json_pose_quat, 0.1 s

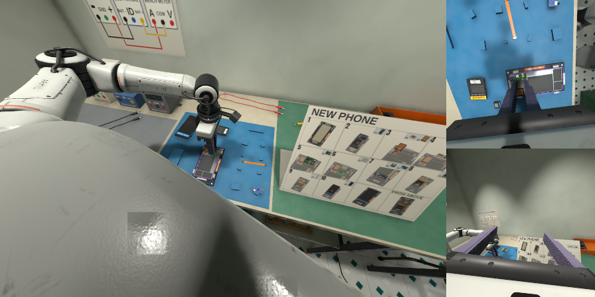R 314 -279 470, 69 72 -7, 67 -67 -31, 128. L 396 281 45, 0 0 -100, -93 -36 0, 19. Base. Head 35 53. Camera 130 43 524, 49 34 -80, 58 -82 0
{"right": {"position": [0.314, -0.279, 0.470], "rotation": [0.365, -0.709, -0.178, -0.576], "gripper": 0.128}, "left": {"position": [0.396, 0.281, 0.045], "rotation": [0.000, 0.824, -0.567, 0.000], "gripper": 0.019}, "base": [0.000, 0.000, 0.000], "head": [0.613, 0.933]}

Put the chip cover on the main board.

{"left": {"position": [0.395, 0.281, 0.044], "rotation": [-0.001, 0.823, -0.568, -0.001], "gripper": 0.017}, "head": [0.611, 0.932]}
